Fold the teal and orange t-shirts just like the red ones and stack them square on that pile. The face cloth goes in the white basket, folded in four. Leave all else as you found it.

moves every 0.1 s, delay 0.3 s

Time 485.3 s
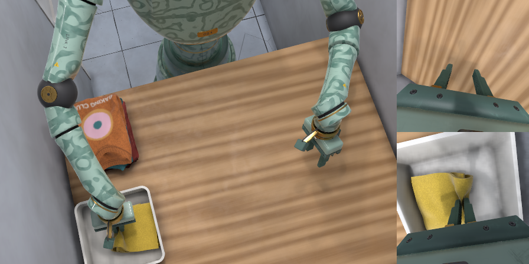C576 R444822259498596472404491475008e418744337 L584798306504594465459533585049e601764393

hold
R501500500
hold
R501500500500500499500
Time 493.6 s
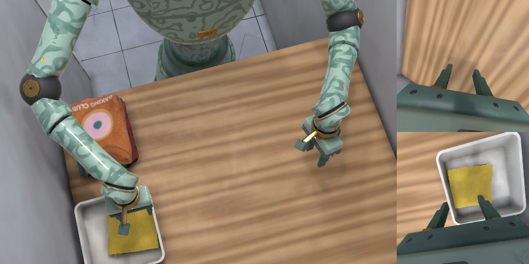C576 R459801268503596474403496475084e410736336 L584798306504594465459533585049e601764393

R500492501
hold
hold
hold
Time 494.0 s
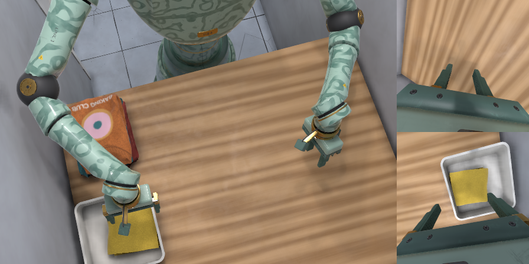C576 R460793267500596473403494476110e410732335 L584798306504594465459533585049e601764393

R508498503499500500500 L500500500500500500506
R517497508 L500499500500500500516
R528494513498499499500
R535493516498499499500 L500499501500500500510
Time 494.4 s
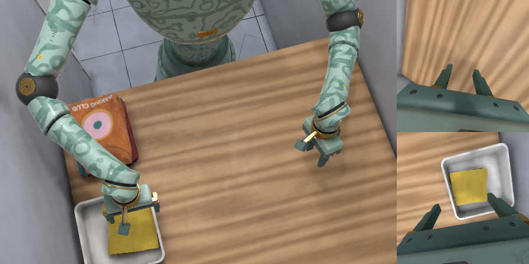C576 R460792267500596473403494476110e410732335 L584798306504594465459533585050e601764393

R538492518497500499500
R539492518497500499500e516497493 L500500500500500500510
R539492519498500498500 L500500500
R539492518498499498500 L500500500500500500510
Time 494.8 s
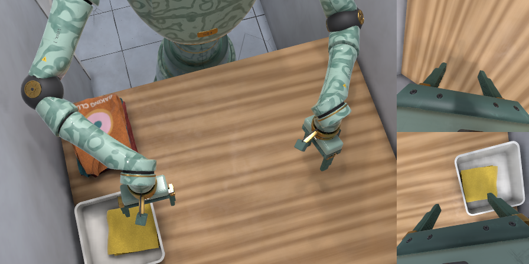C576 R472790273501596471403494476110e413732334 L584798306504594465459533585075e601764393

R538493518498499499500
R539492518498500499500 L499499501500500500510
R539492518498500498500
R537492518497499498500 L500499501500500500505
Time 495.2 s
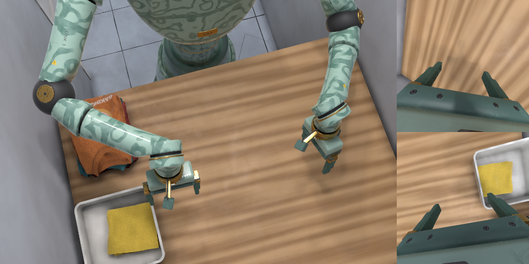C576 R488787280503594467403495475110e420732331 L584798306504594465459533585095e601764393

R531493515
R522495511499500499500
R512497506 L500500500
hold
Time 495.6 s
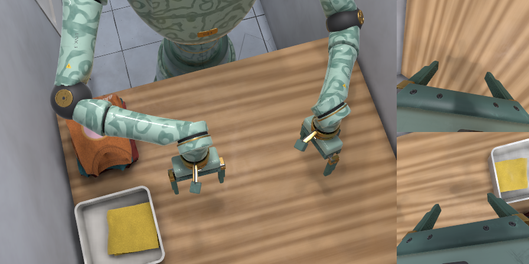C576 R504784287505593463403496475110e430732328 L584798306504594465459533585110e601764393

hold
hold
hold
hold
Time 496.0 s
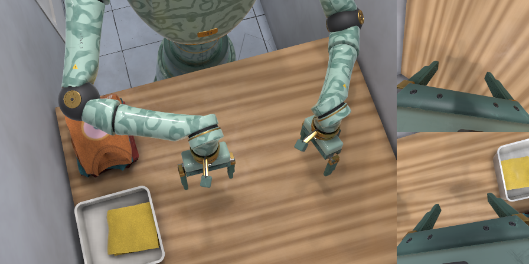C576 R508783289506593463403496476110e435731327 L584798306504594465459533585110e601764393

hold
hold
hold
hold
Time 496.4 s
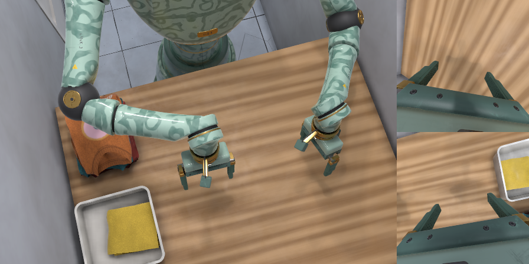C576 R508783289506593463403496475110e435731327 L584798306504594465459533585110e601764393

hold
hold
hold
hold
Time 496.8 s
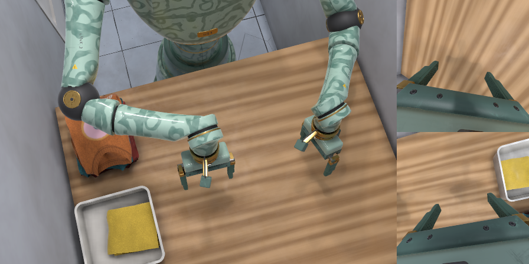C576 R508783289506593463403496475110e435731327 L584798306504594465459533585110e601764393

done
